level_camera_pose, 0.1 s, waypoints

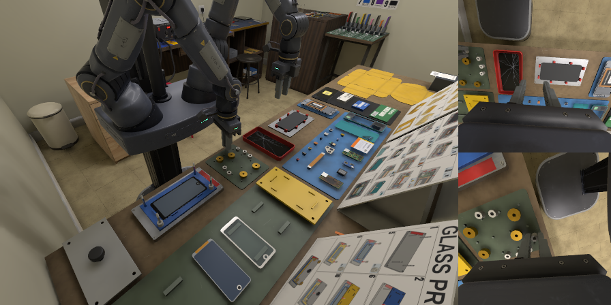R -2 498 620, 0 100 0, -51 0 86, 14. L 202 362 764, 0 100 0, 72 0 69, 35. Base. Camera 533, 1 65 76, 100 -1 0
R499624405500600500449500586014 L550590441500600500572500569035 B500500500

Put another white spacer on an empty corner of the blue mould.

R494612400500600500448500585009 L550590441500600500572500570035 B500501500
